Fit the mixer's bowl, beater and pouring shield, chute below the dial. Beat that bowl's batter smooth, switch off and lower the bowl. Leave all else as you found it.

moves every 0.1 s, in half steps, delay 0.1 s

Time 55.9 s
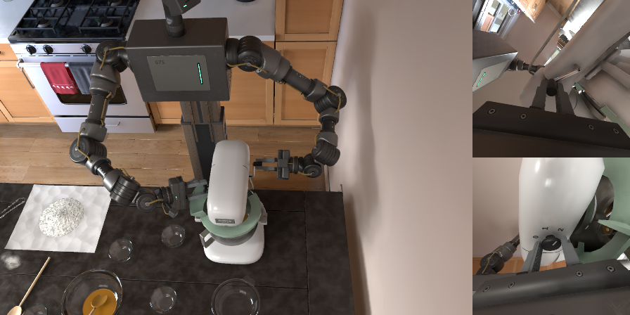C552 R450802448593516533496594467037e345779476 L495817483401501510491547412018e572789536

R500500500520500496500
hold
hold
R500500500
hold
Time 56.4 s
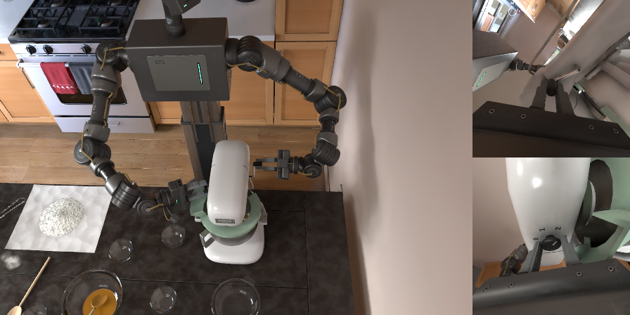C552 R450801448593510535497598479037e347780477 L495817483401501510491547412018e572789536

hold
hold
hold
hold
hold
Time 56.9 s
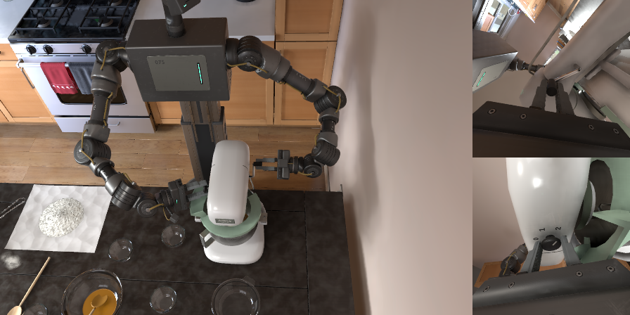C552 R450801448593510535497598479037e347780477 L495817483401501510491547412018e572789536

hold
hold
hold
hold
hold
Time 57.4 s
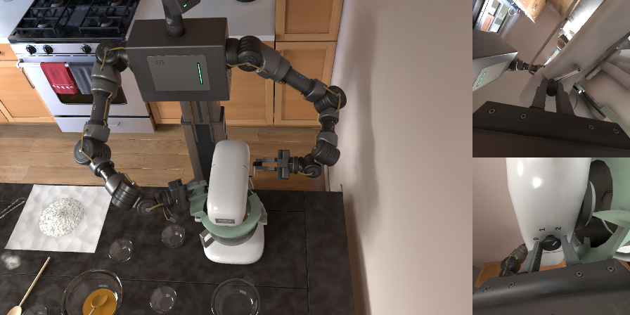C552 R450801448593510535497598479037e347780477 L495817483401501510491548412018e572789536

hold
hold
hold
hold
hold
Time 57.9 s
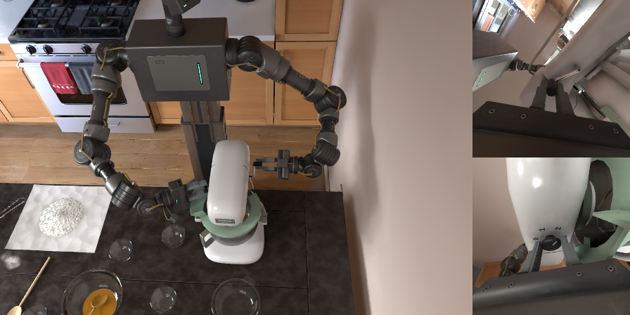C552 R450801448593510535497598479037e347780477 L495817483401501510491548412018e572789536

hold
hold
hold
hold
hold
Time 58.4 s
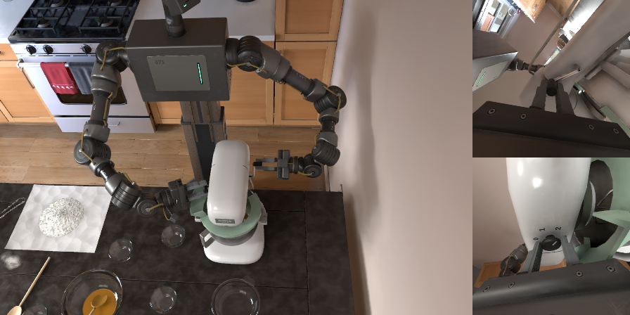C552 R450801448593510535497598479037e347780477 L495817483401501510491548412018e572789536

hold
hold
hold
hold
hold
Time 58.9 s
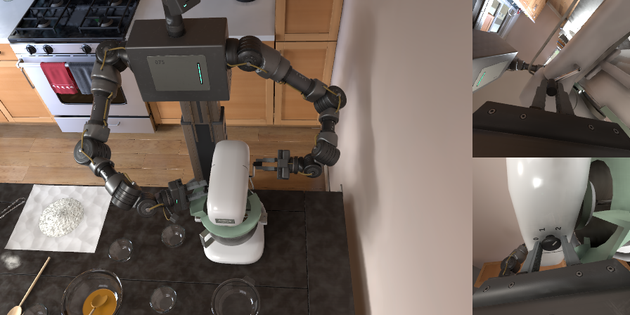C552 R450801448593510535497598479037e347780477 L495817483401501510491548412018e572789536

hold
hold
hold
hold
hold
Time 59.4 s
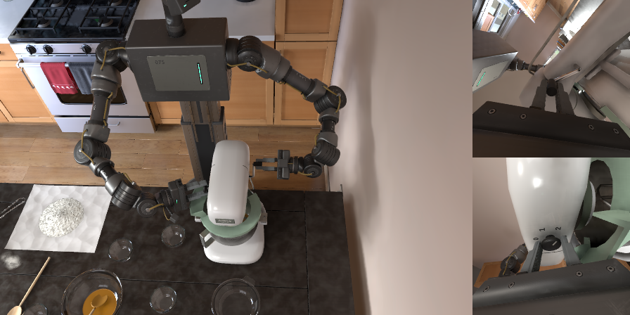C552 R450801448593510535497598479037e347780477 L495817483401501510491548412018e572789536

hold
hold
hold
hold
hold
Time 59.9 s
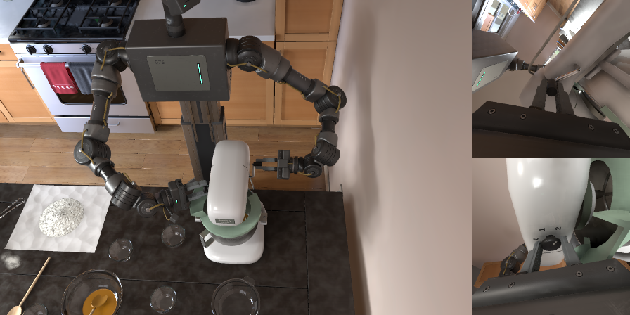C552 R450801448593510535497598479037e347780477 L495817483401501510491548412018e572789536

hold
hold
hold
hold
hold
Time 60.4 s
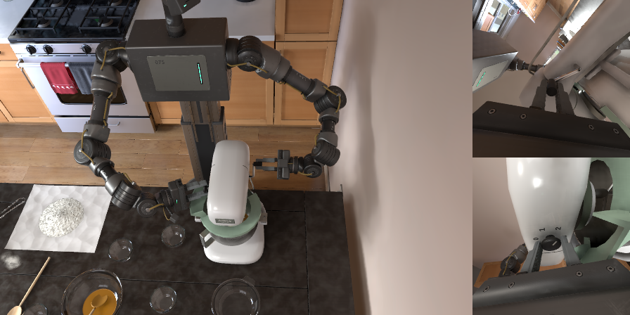C552 R450801448593510535497598479037e347780477 L495817483401501510491548413018e572789536

hold
hold
hold
hold
hold
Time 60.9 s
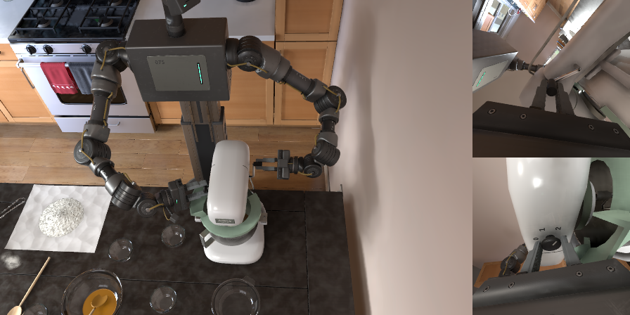C552 R450801448593510535497598479037e347780477 L495817483401501510491548413018e572789536

hold
hold
hold
hold
hold
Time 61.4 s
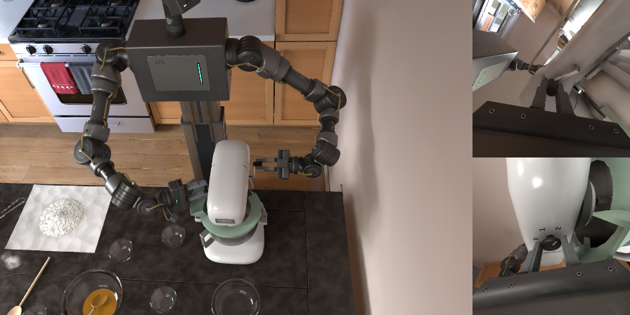C552 R450801448593510535497598479037e347780477 L495817483401501510491548413018e572789536

hold
hold
hold
hold
hold
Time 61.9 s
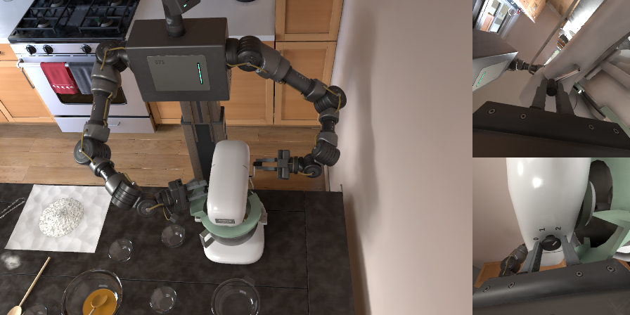C552 R450801448593510535497598479037e347780477 L495817483401501510491548413018e572789536

hold
hold
hold
hold
hold
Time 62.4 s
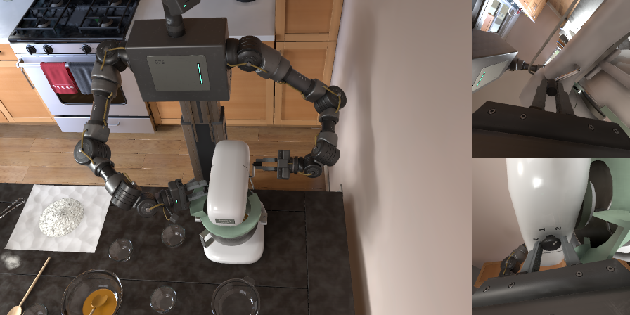C552 R450801448593510535497598479037e347780477 L495817483401501510491548413018e572789536

hold
hold
hold
hold
hold
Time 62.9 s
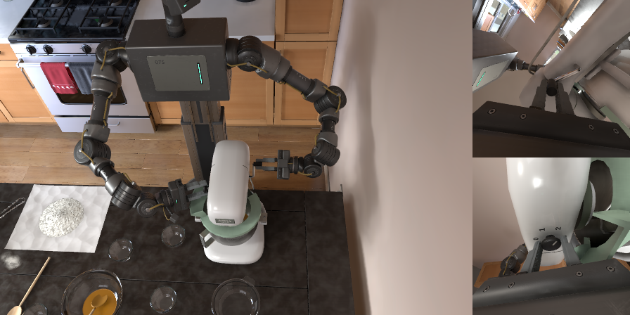C552 R450801448593510535497598479037e347780477 L495817483401501510491548413018e572789536

hold
hold
hold
hold
hold
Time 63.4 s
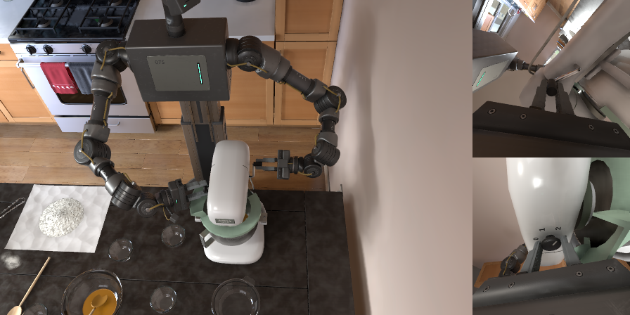C552 R450801448593510535497598479037e347780477 L495817483401501510491548413018e572789536

hold
hold
hold
hold
hold
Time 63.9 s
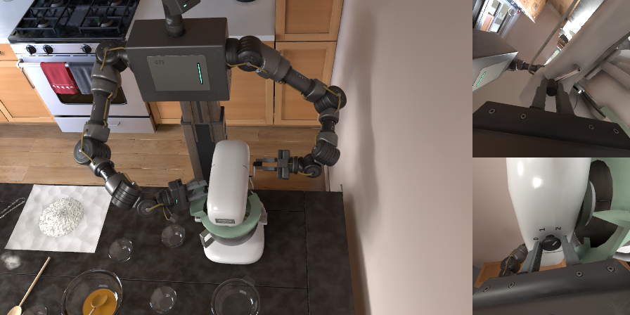C552 R450801448593510535497598479037e347780477 L495817483401501510491548413018e572789536

hold
hold
hold
hold
hold
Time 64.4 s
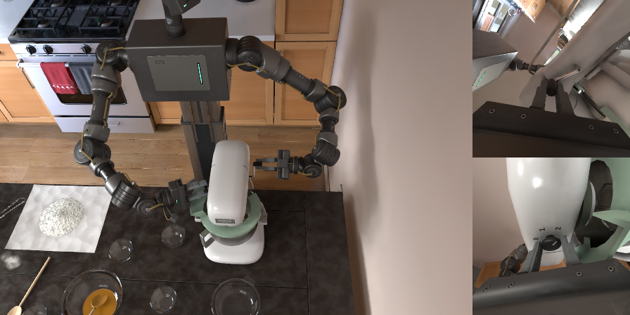C552 R450801448593510535497598479037e347780477 L495817483401501510491548413018e572789536

hold
hold
hold
hold
hold
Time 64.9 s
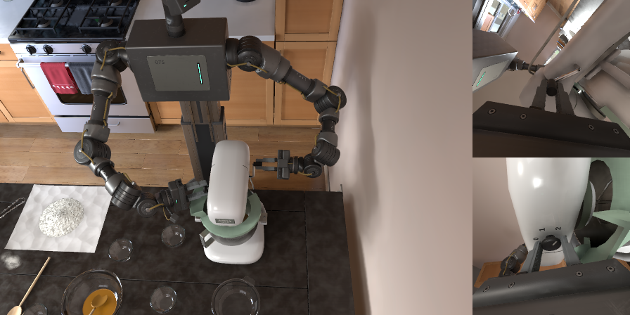C552 R450801448593510535497598479037e347780477 L495817483401501510491548413018e572789536

hold
hold
hold
hold
hold
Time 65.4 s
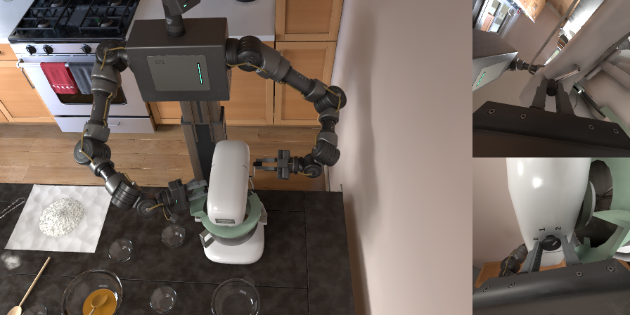C552 R450801448593510535497598479037e347780477 L495817483401501510491548413018e572789536

hold
hold
hold
hold
hold
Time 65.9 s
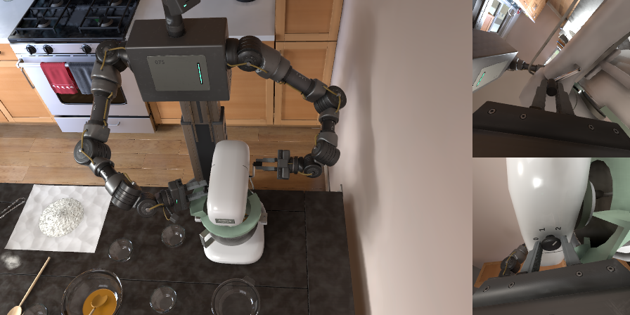C552 R450801448593510535497598479037e347780477 L495817483401501510491548413018e572789536

hold
hold
hold
hold
hold
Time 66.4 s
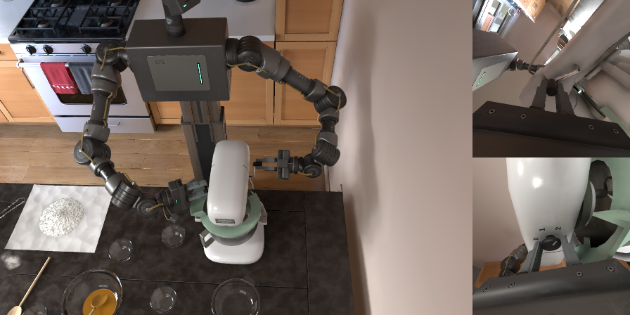C552 R450801448593510535497598479037e347780477 L495817483401501510491548413018e572789536

hold
hold
hold
hold
hold
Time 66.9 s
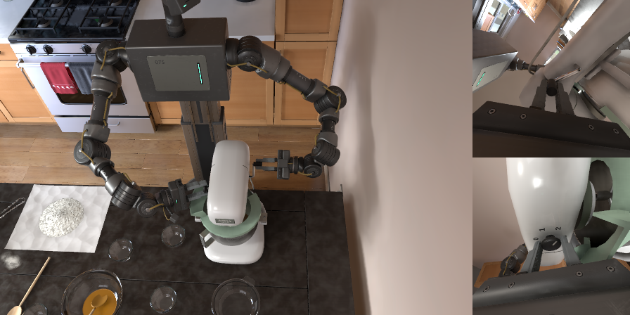C552 R450801448593510535497598479037e347780477 L495817483401501510491548413018e572789536

hold
hold
hold
hold
hold
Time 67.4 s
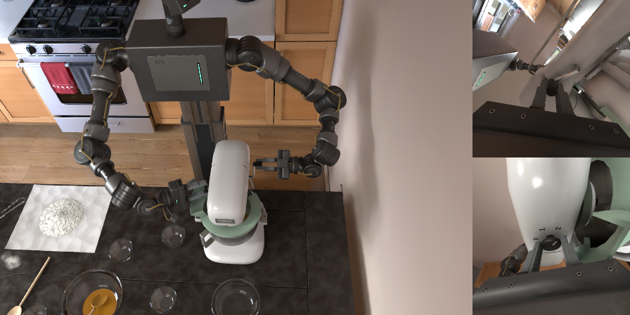C552 R450801448593510535497598479037e347780477 L495817483401501510491548413018e572789536

hold
hold
hold
hold
hold
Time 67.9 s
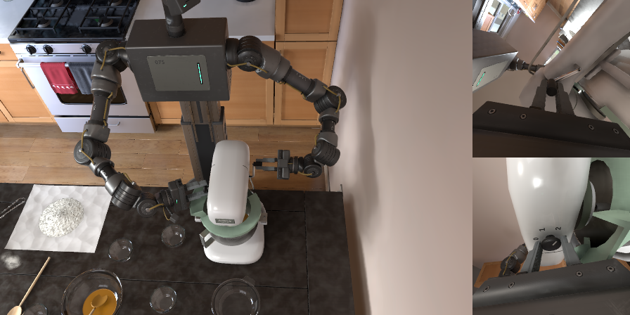C552 R450801448593510535497598479037e347780477 L495817483401501510491548413018e572789536

hold
hold
hold
hold
hold
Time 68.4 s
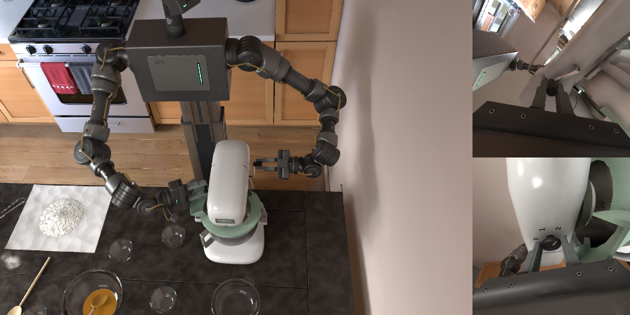C552 R450801448593510535497598479037e347780477 L495817483401501510491548413018e572789536

hold
hold
hold
hold
hold
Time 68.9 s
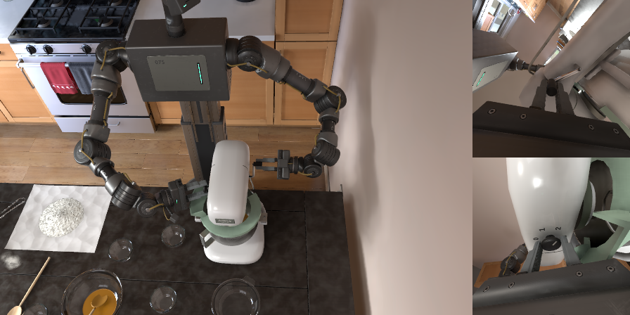C552 R450801448593510535497598479037e347780477 L495817483401501510491548413018e572789536

hold
hold
hold
hold
hold
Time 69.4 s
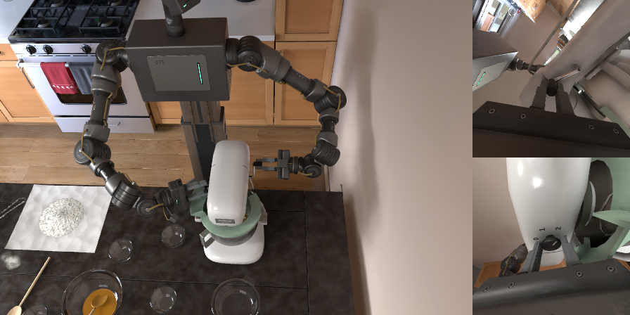C552 R450801448593510535497598479037e347780477 L495817483401501510491548413018e572789536

hold
hold
hold
hold
hold
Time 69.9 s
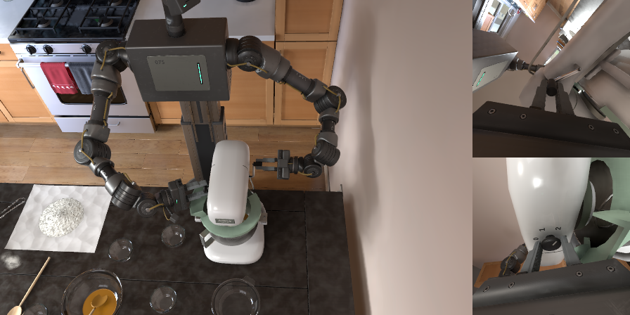C552 R450801448593510535497598479037e347780477 L495817483401501510491548413018e572789536

hold
hold
hold
hold
hold
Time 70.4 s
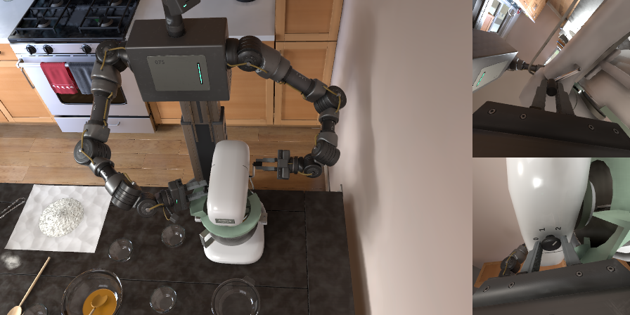C552 R450801448593510535497598479037e347780477 L495817483401501510491548413018e572789536

hold
hold
hold
hold
hold
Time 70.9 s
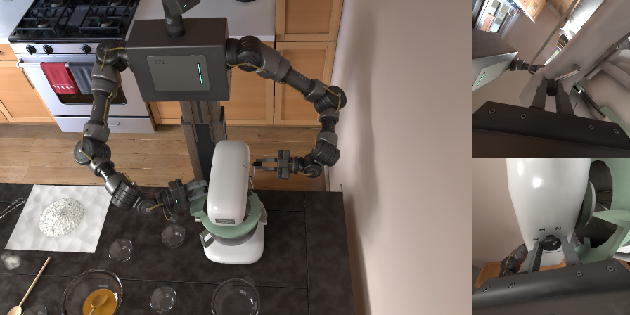C552 R450801448593510535497598479037e347780477 L495817483401501510491548413018e572789536

hold
hold
hold
hold
hold
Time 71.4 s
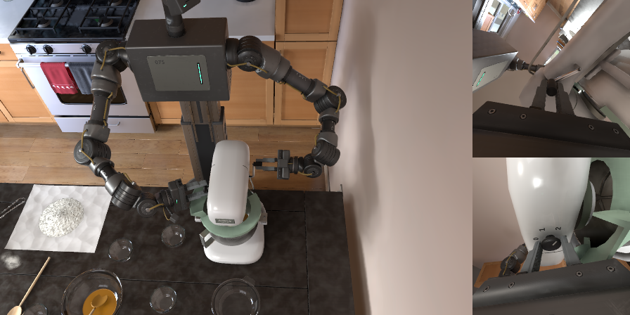C552 R450801448593510535497598479037e347780477 L495817483401501510491548413018e572789536

hold
hold
hold
hold
hold
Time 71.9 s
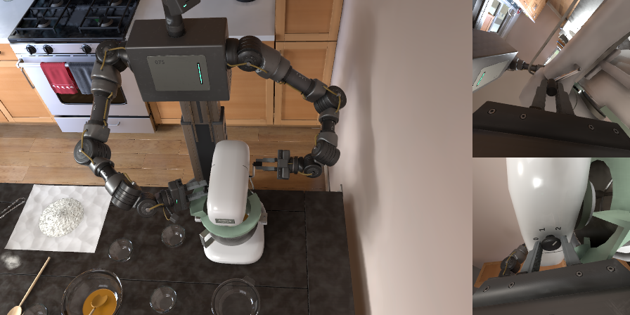C552 R450801448593510535497598479037e347780477 L495817483401501510491548413018e572789536

hold
hold
hold
hold
hold
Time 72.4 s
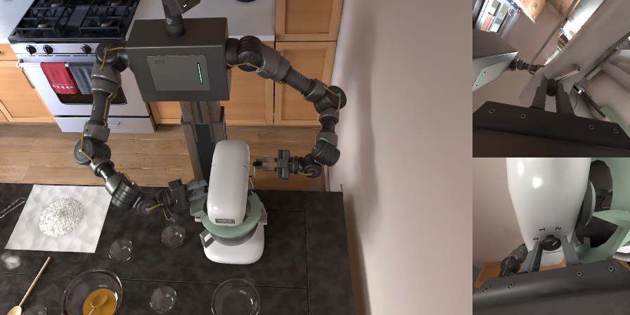C552 R450801448593510535497598479037e347780477 L495817483401501510491548413018e572789536

hold
hold
hold
hold
hold
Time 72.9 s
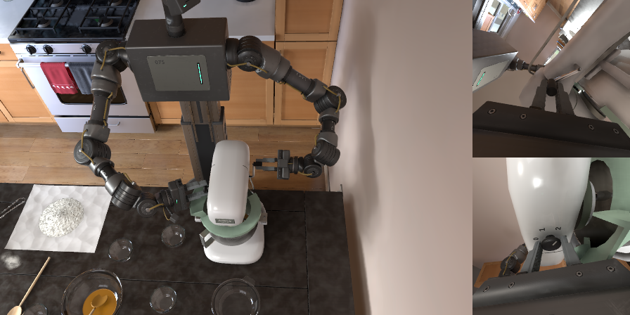C552 R450801448593510535497598479037e347780477 L495817483401501510491548413018e572789536

hold
hold
hold
hold
hold
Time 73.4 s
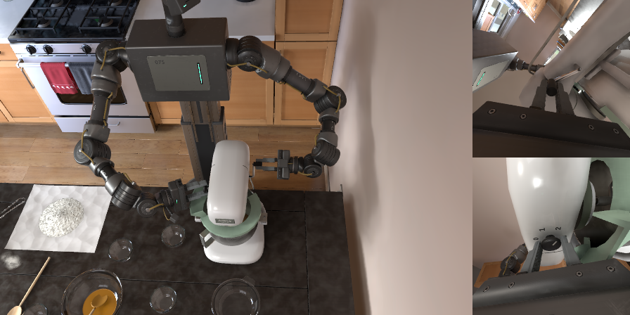C552 R450801448593510535497598479037e347780477 L495817483401501510491548413018e572789536

hold
hold
hold
hold
hold
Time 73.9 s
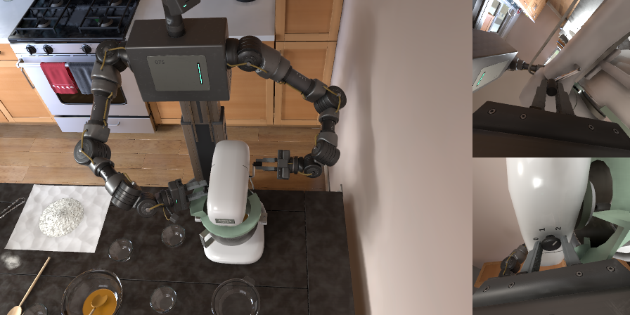C552 R450801448593510535497598479037e347780477 L495817483401501510491548413018e572789536

hold
hold
hold
hold
hold
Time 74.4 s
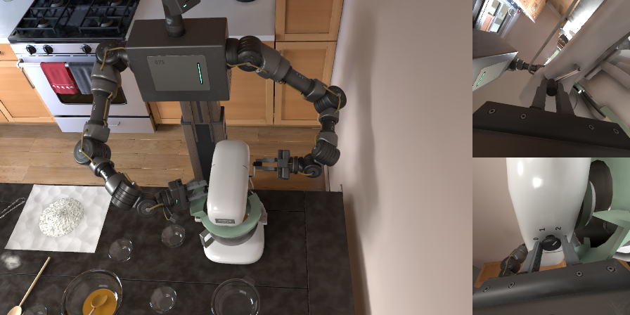C552 R450801448593510535497598479037e347780477 L495817483401501510491548413018e572789536

hold
hold
hold
hold
hold
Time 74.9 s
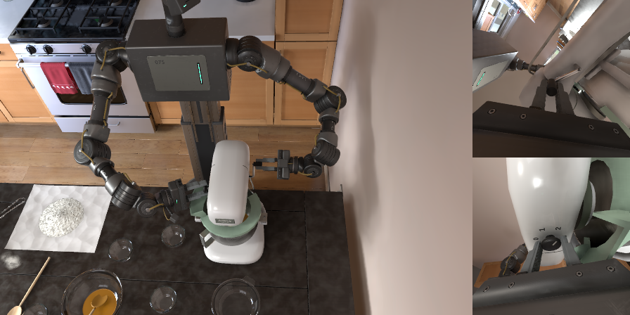C552 R450801448593510535497598479037e347780477 L495817483401501510491548413018e572789536

hold
hold
hold
hold
hold
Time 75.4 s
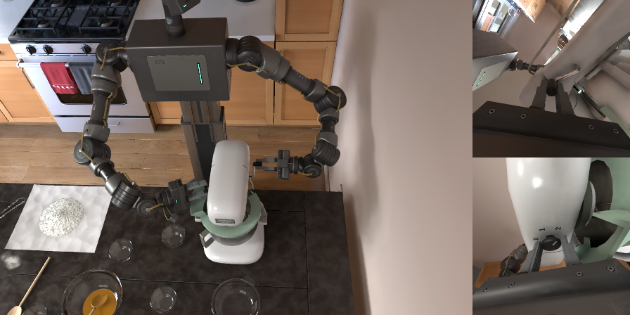C552 R450801448593510535497598479037e347780477 L495817483401501510491548413018e572789536

hold
hold
hold
hold
hold
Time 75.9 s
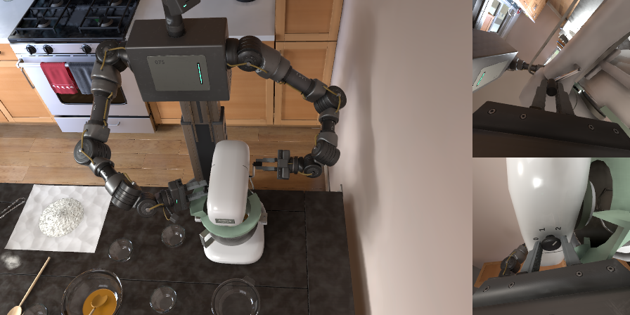C552 R450801448593510535497598479037e347780477 L495817483401501510491548413018e572789536

hold
hold
hold
hold
hold
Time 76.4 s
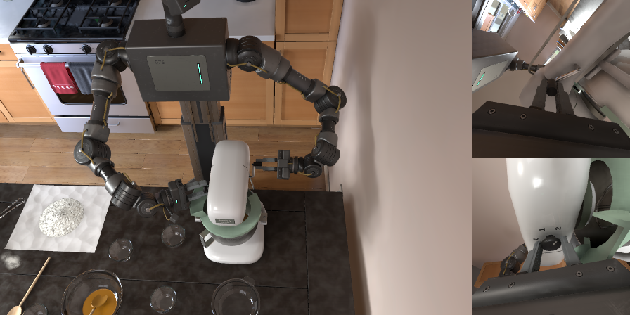C552 R450801448593510535497598479037e347780477 L495817483401501510491548413018e572789536

hold
hold
hold
hold
hold
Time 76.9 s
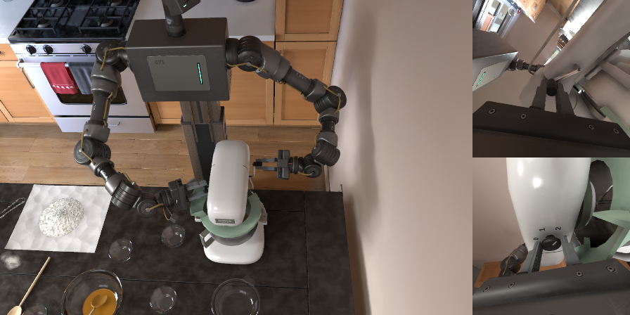C552 R450801448593510535497598479037e347780477 L495817483401501510491548413018e572789536

hold
hold
hold
hold
hold
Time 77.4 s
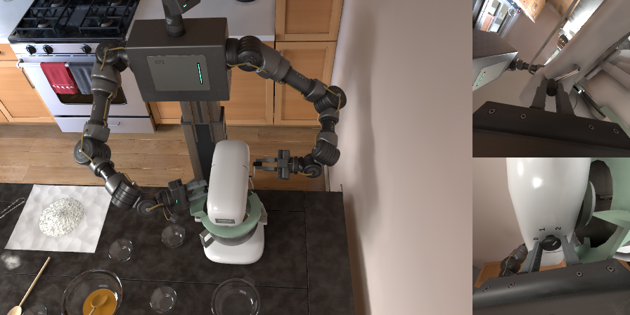C552 R450801448593510535497598479037e347780477 L495817483401501510491548413018e572789536

hold
hold
hold
hold
hold
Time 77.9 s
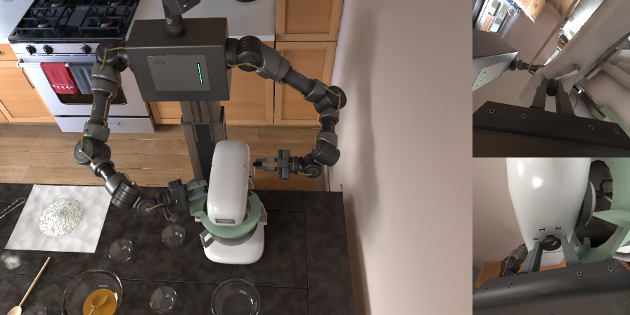C552 R450801448593510535497598479037e347780477 L495817483401501510491548413018e572789536

hold
hold
hold
hold
hold
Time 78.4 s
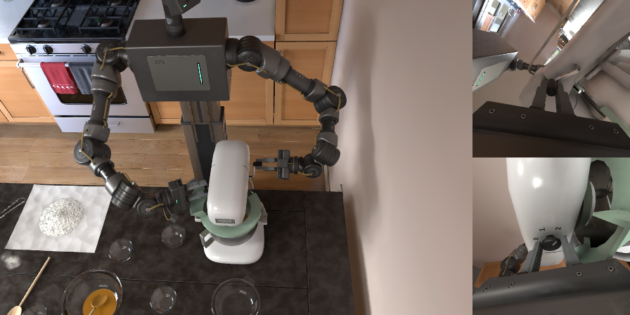C552 R450801448593510535497598479037e347780477 L495817483401501510491548413018e572789536

hold
hold
hold
hold
hold
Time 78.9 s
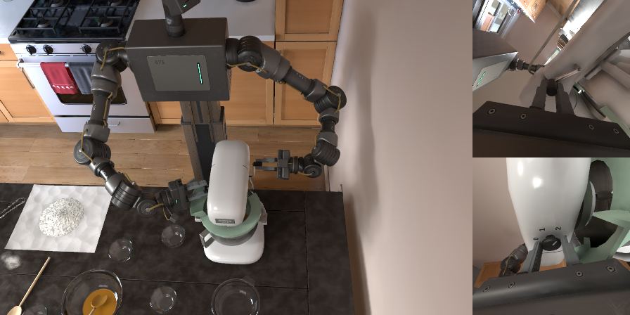C552 R450801448593510535497598479037e347780477 L495817483401501510491548413018e572789536

hold
hold
hold
hold
hold
